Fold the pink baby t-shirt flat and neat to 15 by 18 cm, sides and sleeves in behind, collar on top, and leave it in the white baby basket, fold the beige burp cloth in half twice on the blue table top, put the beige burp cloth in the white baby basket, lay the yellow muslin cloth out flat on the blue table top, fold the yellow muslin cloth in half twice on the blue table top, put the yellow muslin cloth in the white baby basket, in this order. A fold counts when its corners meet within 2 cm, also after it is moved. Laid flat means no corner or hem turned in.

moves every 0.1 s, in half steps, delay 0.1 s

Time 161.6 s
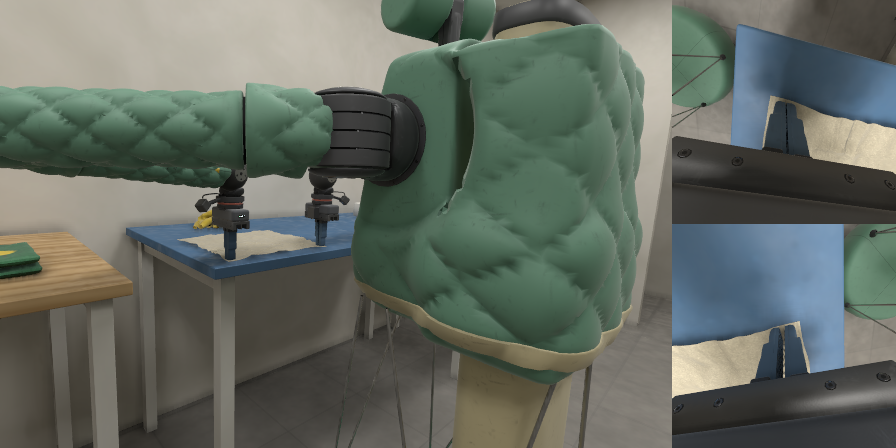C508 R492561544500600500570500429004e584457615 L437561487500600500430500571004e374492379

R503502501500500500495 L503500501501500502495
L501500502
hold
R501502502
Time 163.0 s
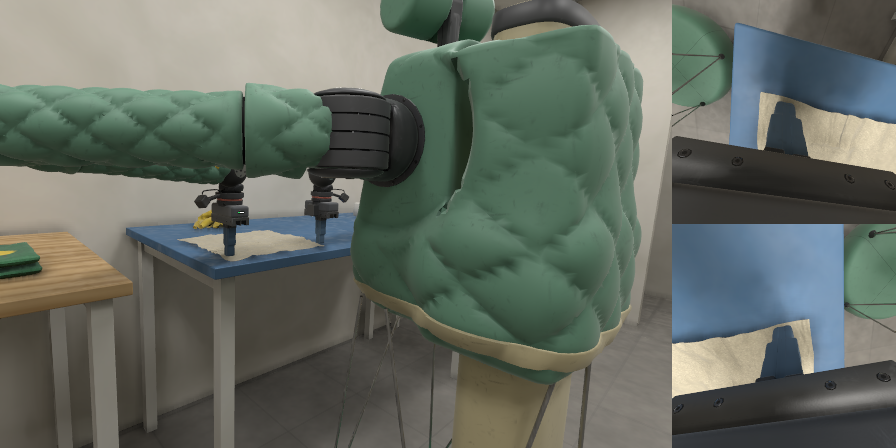C508 R491558545500600500570500429014e584454614 L436558488500600500430500571016e374490379

R494496510500500500528 L494496512500500500526
R492496511500500500521 L493496512500500500520
R494496507 L494496510
R496498506 L496496506
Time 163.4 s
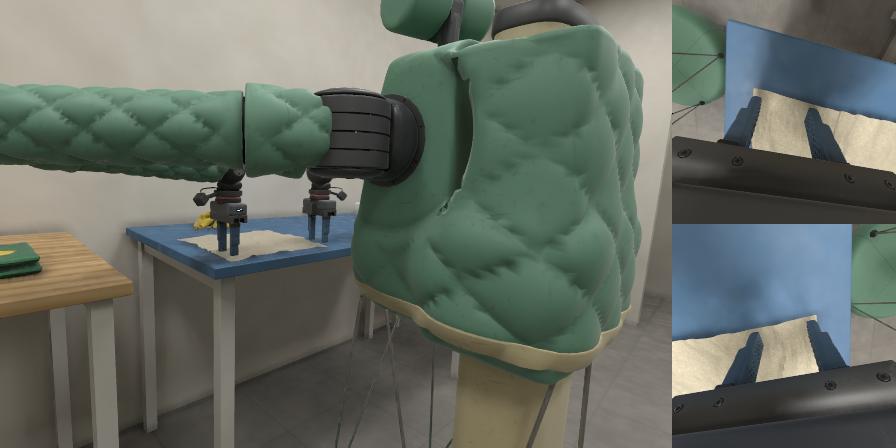C508 R489558547500600500570499428056e584454614 L434558490500600500430500571056e374490380

R499502503 L499500503
R500506500 L501504502e499496512
R502510499e490510502 L502510499e498500510
R503512501e487508502 L502512499
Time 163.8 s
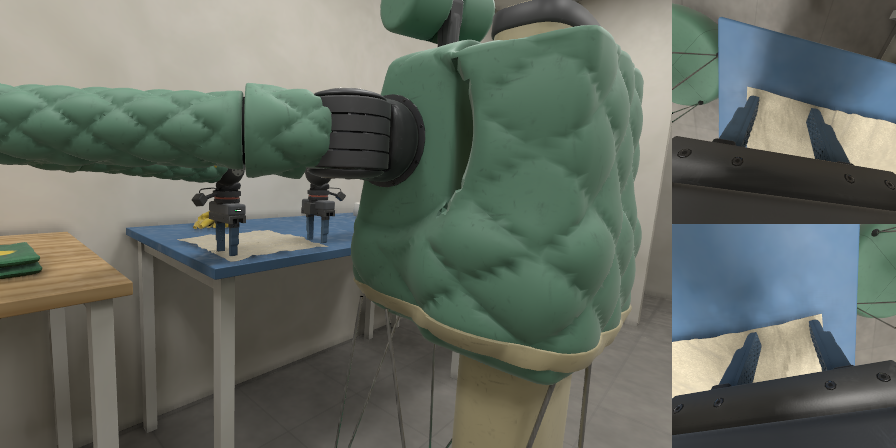C508 R489559548500600500570500428056e584456614 L433559491500600500430500571056e374490381

R502510499 L502510499
R504510498 L502510499
hold
R502502499500500500497 L503500501500500500497
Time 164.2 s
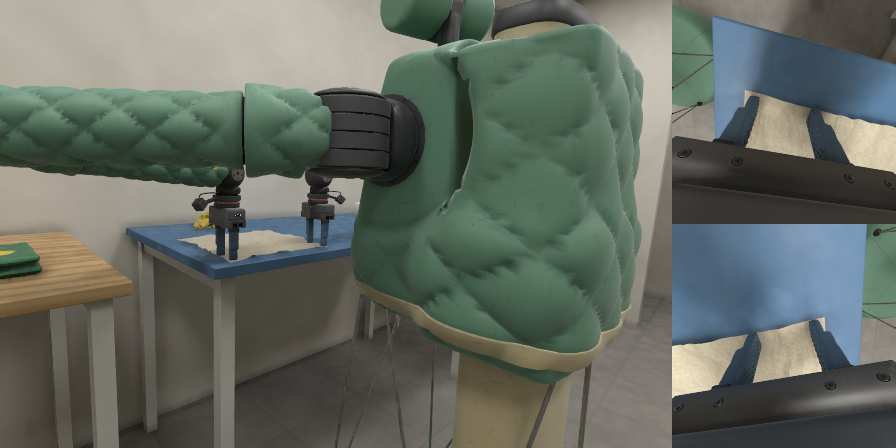C508 R489561548500600500570500428056e583456615 L433561491500600500430500571056e374491381

hold
R501500502500500500504 L501500502500500500493
R501500502500500500506
R501502502500500500505 L500500500498500501497
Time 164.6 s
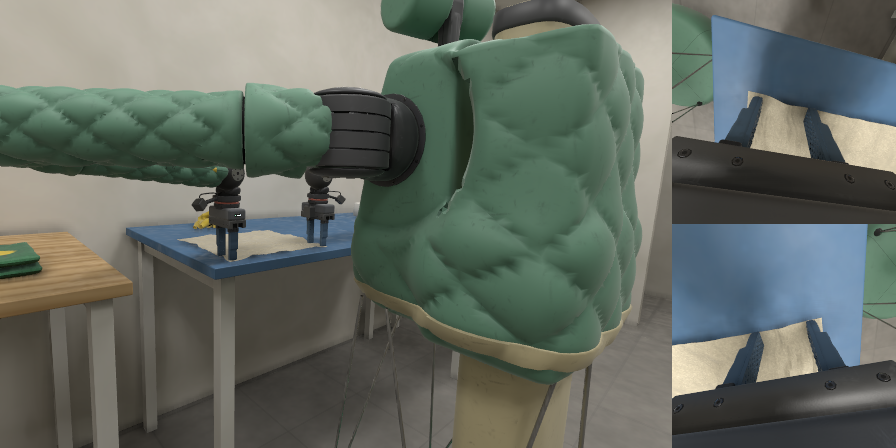C508 R488561548500600500570500428049e583456614 L433561491500600500430500571049e374491381

L500500500
L501500502
R501500502500500500497 L501500502500500500497
hold
